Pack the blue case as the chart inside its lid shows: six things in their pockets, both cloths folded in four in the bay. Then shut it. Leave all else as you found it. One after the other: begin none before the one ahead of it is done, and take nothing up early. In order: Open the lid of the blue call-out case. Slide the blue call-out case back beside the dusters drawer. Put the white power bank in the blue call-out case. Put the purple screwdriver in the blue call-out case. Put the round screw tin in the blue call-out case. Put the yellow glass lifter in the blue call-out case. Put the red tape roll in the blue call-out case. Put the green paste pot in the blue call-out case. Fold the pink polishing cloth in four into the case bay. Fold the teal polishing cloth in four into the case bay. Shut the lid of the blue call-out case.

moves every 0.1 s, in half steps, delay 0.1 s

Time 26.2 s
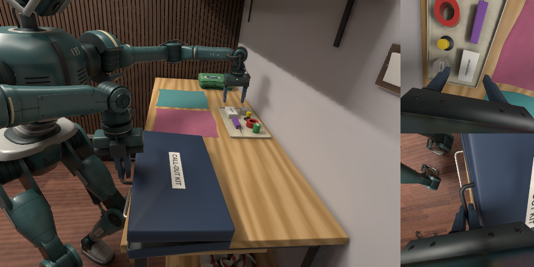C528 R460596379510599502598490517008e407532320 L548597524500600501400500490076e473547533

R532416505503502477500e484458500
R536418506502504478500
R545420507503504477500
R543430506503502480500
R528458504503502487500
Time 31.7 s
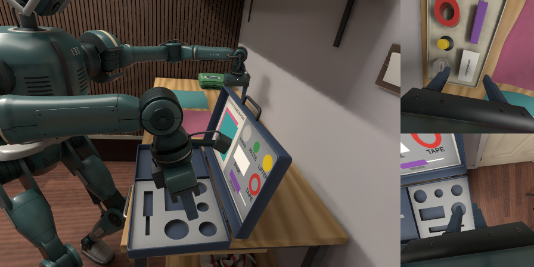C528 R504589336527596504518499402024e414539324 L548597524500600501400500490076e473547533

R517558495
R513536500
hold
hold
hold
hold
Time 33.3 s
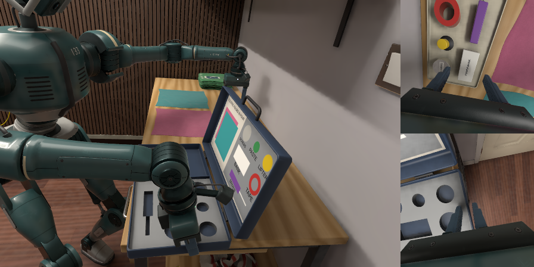C528 R506609335525597505517500401024e417549327 L548597524500600501400500490076e473547533

hold
hold
R500500500
hold
hold
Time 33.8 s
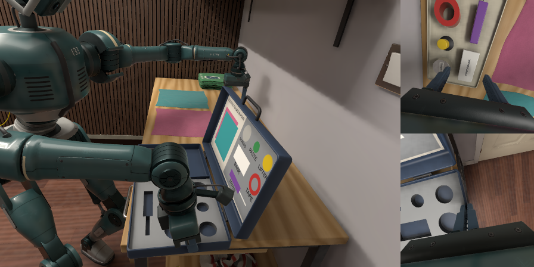C528 R506609335525597504516500401004e417549327 L548597524500600501400500490076e473547533

hold
R499494504
R499488504
R498484509
R500482513
R501486518
R501488521
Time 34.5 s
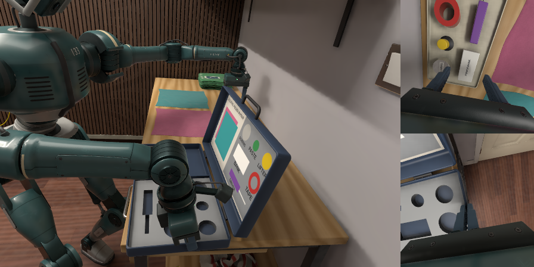C528 R506608336525597503516499401004e417548327 L548597524500600501400500490076e473547533

hold
hold
hold
hold
L461486485504518498500
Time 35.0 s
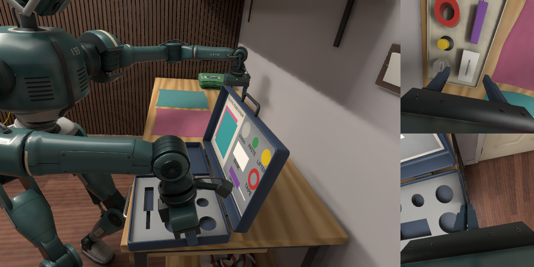C528 R506607338525597504516500401004e417548327 L548597524500600501400500490076e473547533

L422472469507536495460
R499492504 L400468459507544495460
L398474452507544495460
L399486444508548496460
L400494436508550496468
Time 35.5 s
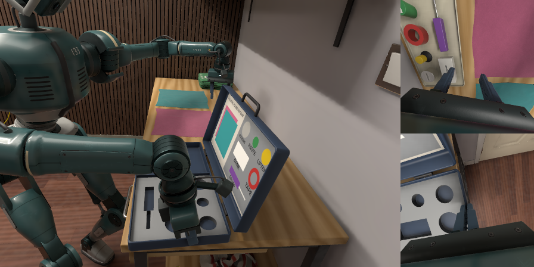C528 R506607338525597504516500401004e417548327 L524591512506600506404504528049e456546547

L400500429508552496500
L400502424507552495500
L401502422507552495500
L404504422508552496500
L416506419508552496500
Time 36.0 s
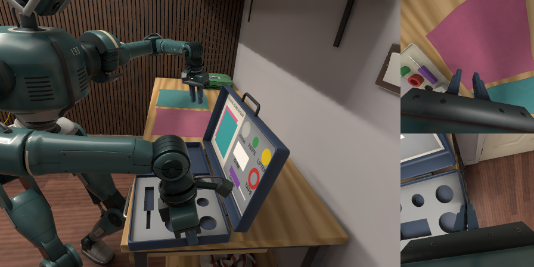C528 R506607338525597504516500401004e417548327 L499591493515598509427505568026e449544550

L430506414507552495500
L447508409505546497500
L459510404504538498500
Re501498498 L477512400504530498500e597510429
L489514397504528498500e601508414
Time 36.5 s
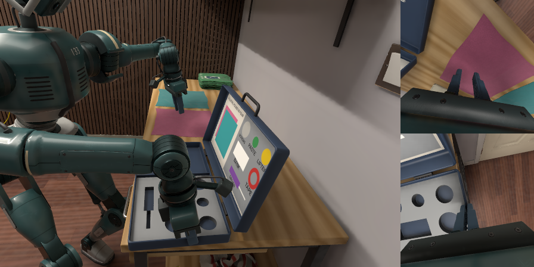C528 R506607338525597504516500401004e417548327 L487593471521597507456503590026e462546543

L502514394502526497500
L509514392502526497500
L514514392502528497500
L512514397501526498500
L507510437501516498500
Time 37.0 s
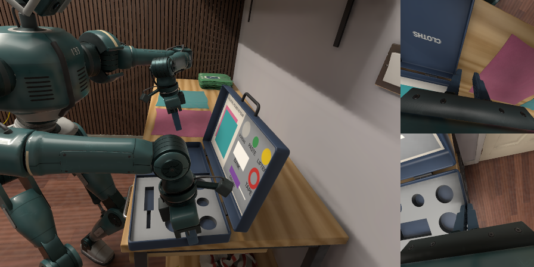C528 R506607338525597504516500401004e417548327 L489597441525597505481500598026e487550512

L503502477
hold
hold
hold
hold
hold
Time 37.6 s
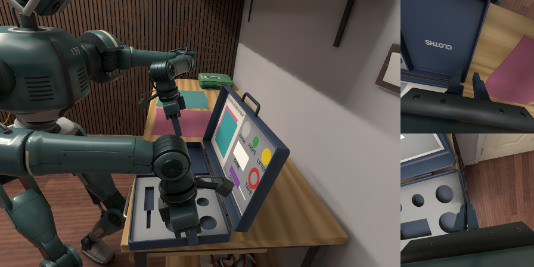C528 R506607338525597504516500401004e417548327 L489598438526596505484500599026e489550509

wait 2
L500500503
hold
L499500502
hold
L499510502
L500530503
L500542503
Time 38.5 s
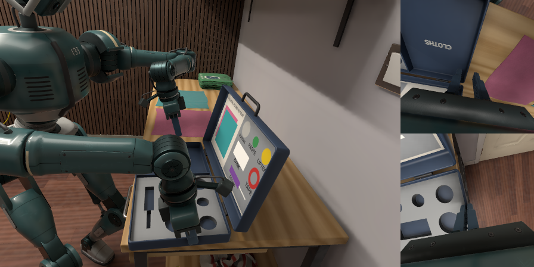C528 R506607338525597504516500401004e417548327 L489599438526596505484500599026e488551510

L500544503
L500542500
L499538502
L499528502
hold
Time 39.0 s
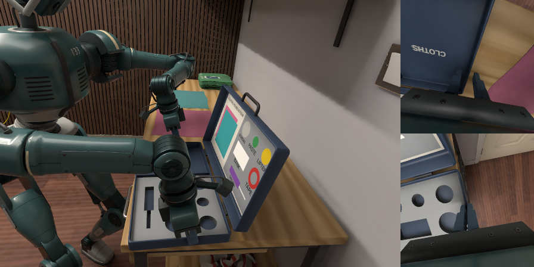C528 R506607338525597504516500401004e417548327 L489610438526596505484500599026e488556510

L500502500
hold
L500500500500500500474
R499494502
hold
hold
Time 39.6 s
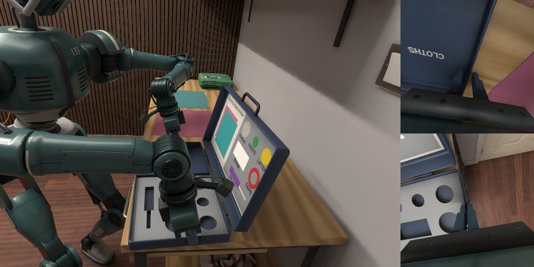C528 R506607338525597504516500401004e417548327 L490611438526596505484500599018e488556510

hold
hold
L500494497
L498486499
R501494506 L502482501
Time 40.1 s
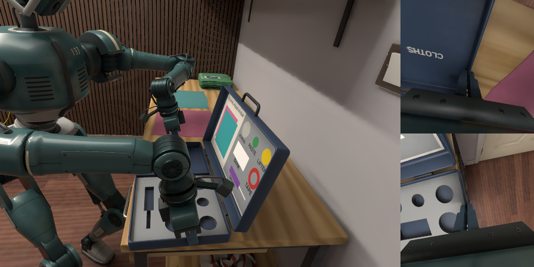C528 R506607338525597504516500401004e417548327 L490611439526596505484500599004e488556511

R501492511 L505484507500502500500
R502494520501502498500 L512490517
R504494531501504498500 L516494528498504499500
R506490541501504498500 L522494537
R508488545501504498500 L522492543498504499500
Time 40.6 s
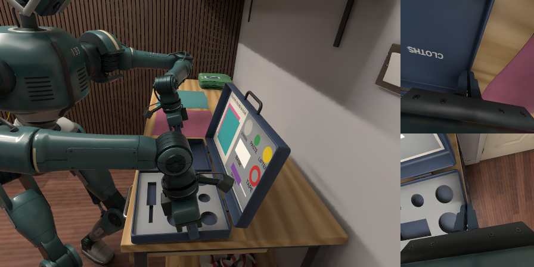C528 R507607344525597503514500401004e419548329 L493609445525597504486499599004e484554517

R508490547501504498500 L524490544500504497500
R508494545501504498500 L525492543500504497500
R506494538501504498500 L521494535
R503494528 L516496525498502499500
R502498517501502498500 L507500513
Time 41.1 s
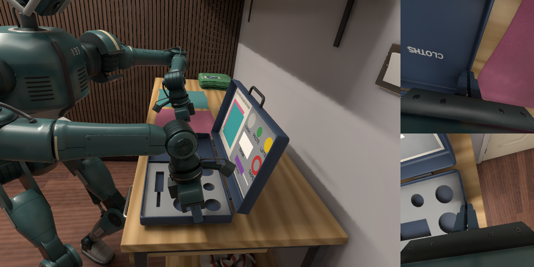C528 R509606354525597502511500401004e422547333 L498609455526597503489500599004e477552528

R499506507 L503506505
R499510502 L501508498
L500502497
R500502500501500498518 L500500497498500499518
hold
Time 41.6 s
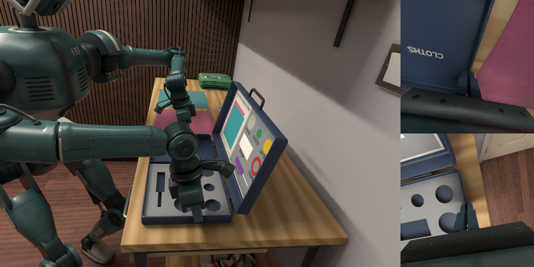C528 R509609354526597503510500401004e422548333 L499611455526596503490500599009e477552529

R499498502 L498498499500500500500
L499500502
hold
hold
hold
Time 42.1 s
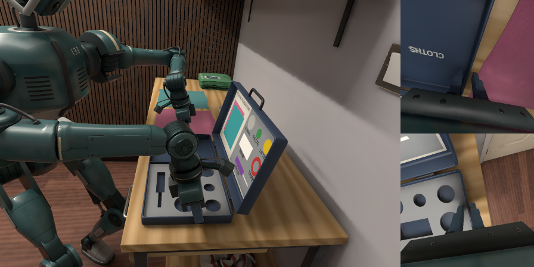C528 R509608355526596503510500401022e422548333 L498611456526596503490500599022e477552529

hold
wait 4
L501500498
hold
hold
hold
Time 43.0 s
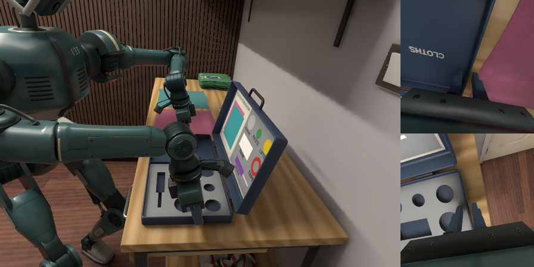C528 R509608355526596503510500401022e422548333 L499611455526596503490500599022e477553529

R493470499 L491470498
R484442498 L483442505500498500540
R471428492499494502500e480452477 L483440535499484502540
R456436488498486503500e468458467 L485456567496468505540
R436442478495474506500 L488470593493456505540
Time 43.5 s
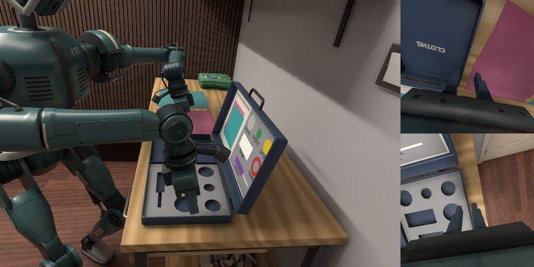C528 R503596353525597503515500401022e418541328 L495600462525597504479501598042e472549534

R420448470495464509500 L491476605492450507534
R412450463494460511500 L502480604492446507500
R410450462494460511500 L517484598492446507500
R407450463494458511500 L535488591492444507500
R407450463494458511500 L552490586494442508500
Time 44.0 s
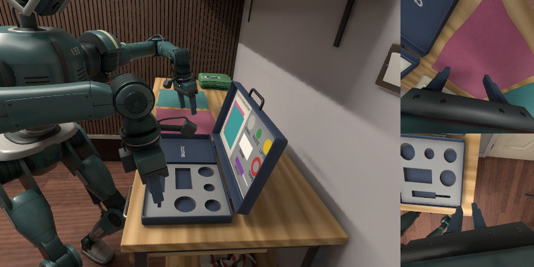C528 R481582344516599505547497412022e401534315 L498595488516598506435506576076e451545549

R407450463493458512500 L571490584494442508500
R409450461493458512500 L586494581492442507500
R410450462494458513500 L594496574491442505500
R409450461496458512500 L596498568492442507500
R409450461494458511500 L596498563492442507500
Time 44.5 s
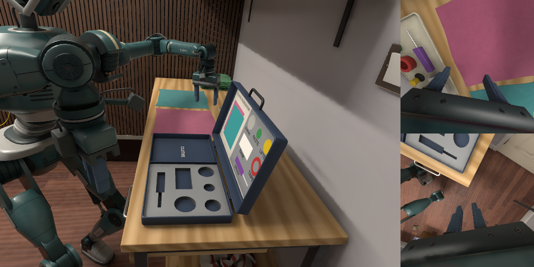C528 R457569334505600503576498435022e384530308 L519594508506600505405504532076e454545548

R413452462494460511500 L596500563492442507500
R445470477495474509500e464488494 L593502556493448505500
R481490492e490494500 L588508547495456503500e562504454
Re502496501 L581518533499474502500
L568520523
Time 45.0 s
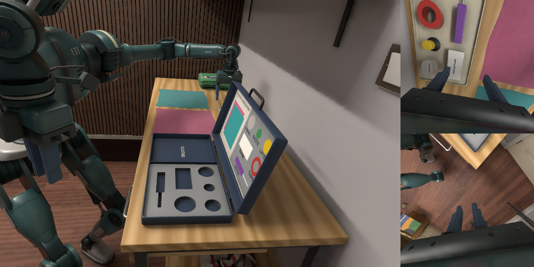C528 R445563329500600500587500451022e376528306 L542595522499600500400499490076e469547537

L541516509501500498500
R500500500 L516506502
hold
L501500498
hold
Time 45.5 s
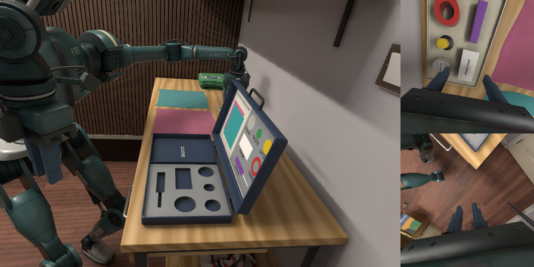C528 R445563329500600500587500451022e376528306 L547597524500600500400500490076e473547533

hold
L500518500500500500485
L499534502
L499542502
L499542502
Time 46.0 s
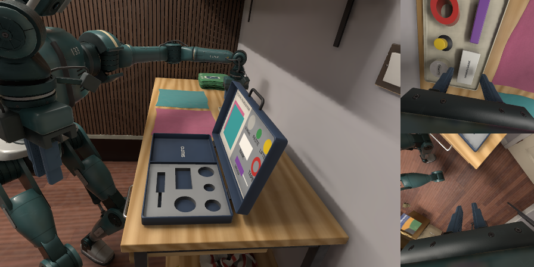C528 R445563329500600500587500451022e376528306 L547603524500600500400500490061e473548534

L500544500
L500540500
L500524500
L500508500
hold
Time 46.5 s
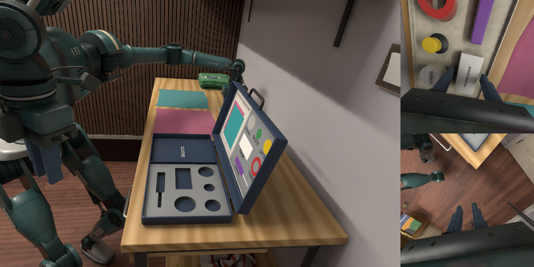C528 R445563329500600500587500451022e376528306 L547610524500600500400500490061e473550533

L500500500500500500460
L500500500500500500460
L500500500500500500460
L500498500500500500460
L500498500500500500490
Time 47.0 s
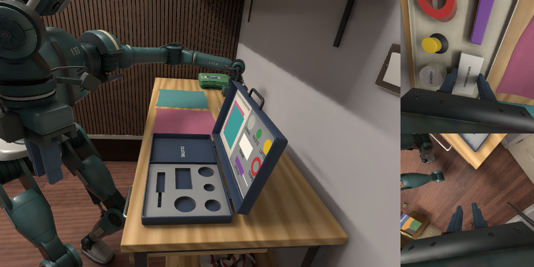C528 R445563329500600500587500451022e376528306 L547610524500600500400500490044e473550533

L500500500500500500490
L500500500500500500490
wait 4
L500462500
L496426499
L477420490
L455440477
L423466462
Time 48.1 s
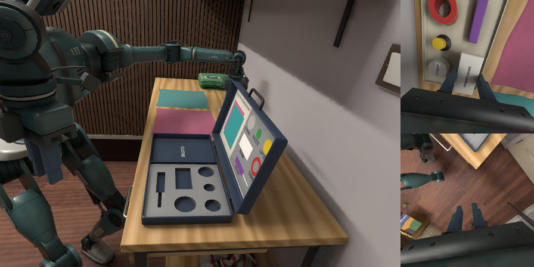C528 R445563329500600500587500451022e376528306 L544598523500600500400500490044e469547537

L397484449500500500500
L382494443
L379496440
L383496438
L388496435
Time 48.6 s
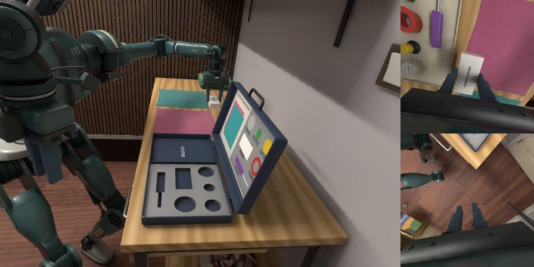C528 R445563329500600500587500451022e376528306 L517594509501600501400501490044e451545549

L400498429e474500513
L413498423e495506503
L430498414
L442500406
L456502397
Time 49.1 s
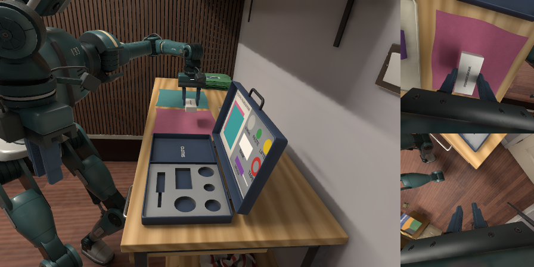C528 R445563329500600500587500451022e376528306 L494593489501600501400501490044e452545549

L470500390
L486500382499500502500
L498502376e603506411
L506502373e600502396
L513500370
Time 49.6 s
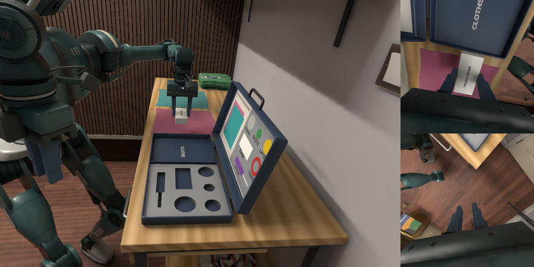C528 R445563329500600500587500451022e376528306 L490594459500600501400500490044e477547529

L516502370
L516502370497500500500
L514502369
L514500369
L516502370
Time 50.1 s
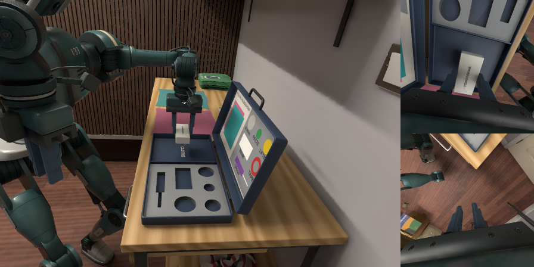C528 R445563329500600500587500451022e376528306 L493594428500600501401500490044e491548502

L517504376
L513514390
L511526412500500500500
L510540436
L507548455
